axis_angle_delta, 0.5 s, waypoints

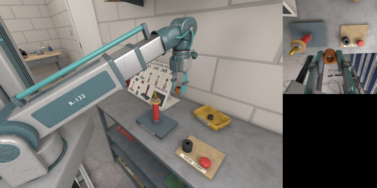R 561 207 1070, 0 -1 -100, 64 -77 1, 29. Base. Camera 404 -276 1336, -1 87 -50, 100 -4 -9

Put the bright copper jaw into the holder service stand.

position: -8.9 7.8 -1.2; rotation: 0.63 0.78 0.01 0.4; gripper: 0.1
base: 0.0 0.0 0.0
